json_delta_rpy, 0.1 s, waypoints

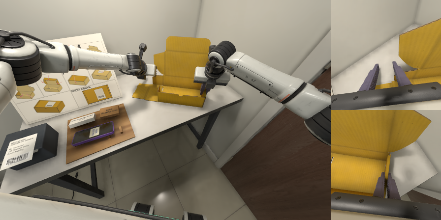R 653 -106 795, 40 -2 -91, -3 -100 0, 9. L 766 194 800, 76 -3 -65, -3 -100 0, 46. Base. Head 9 49. Camera 147 12 1209, 65 10 -75, 15 -99 0

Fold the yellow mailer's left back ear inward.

{"right": {"position": {"x": 0.4, "y": -0.4, "z": -0.1}, "rotation": {"roll": 0.0, "pitch": -0.2, "yaw": 0.8}, "grip": 0.00}, "left": {"position": {"x": -12.5, "y": 2.4, "z": -3.9}, "rotation": {"roll": 0.1, "pitch": 3.3, "yaw": 0.2}}, "base": {"forward": 0.0, "left": 0.0, "turn_left": 0.1}, "head": {"pan": -0.1, "tilt": -0.1}}
